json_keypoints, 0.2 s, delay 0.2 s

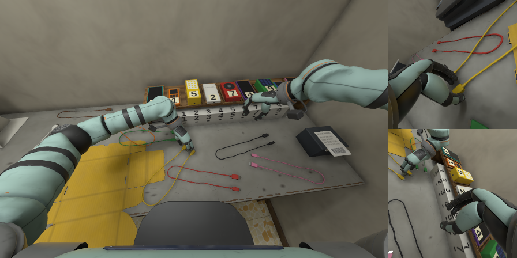R 438 -211 193, 0 0 -100, 70 71 0, 26, tips 13 20 105, 20 59 105, 5 58 105. L 405 42 19, 0 0 -100, 61 79 0, 29, tips 13 -18 104, 20 -60 106, 5 -60 105. Base. Head 0 48. Camera 121 -1 539, 59 0 -81, 0 -100 0
{"right": {"points": [437.6, -211.8, 312.7, 421.7, -227.6, 192.7, 453.7, -195.1, 192.8], "thumb": [12.7, 20.4, 104.6], "index": [19.8, 58.6, 105.3], "middle": [5.5, 58.4, 105.3]}, "left": {"points": [405.5, 42.2, 139.3, 420.1, 61.7, 19.3, 390.2, 22.7, 19.4], "thumb": [12.8, -18.5, 104.2], "index": [19.7, -60.2, 105.6], "middle": [5.5, -60.3, 105.3]}, "base": [0.0, 0.0, 0.000], "head": [-0.001, 0.839]}

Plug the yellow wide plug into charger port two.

{"right": {"points": [437.7, -212.0, 312.7, 421.8, -227.7, 192.6, 453.7, -195.3, 192.7], "thumb": [12.8, 20.0, 104.7], "index": [19.7, 58.6, 105.3], "middle": [5.4, 58.6, 105.4]}, "left": {"points": [405.3, 42.4, 128.7, 420.2, 62.2, 8.7, 390.1, 22.9, 8.7], "thumb": [12.8, -18.7, 104.5], "index": [19.7, -60.4, 105.6], "middle": [5.5, -60.2, 105.3]}, "base": [0.2, 0.1, 0.000]}
